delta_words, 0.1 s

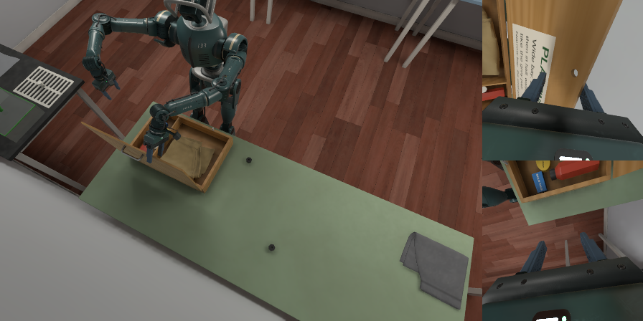R -710 1089 890, 1 100 -1, -44 0 -90, 66. L -393 997 461, -28 79 -55, -34 -61 -71, 62. Base. Camera 2235, -1 91 40, 100 1 0

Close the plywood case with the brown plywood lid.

R right 0 L right 0 tipaway 0 close 1 B497500500
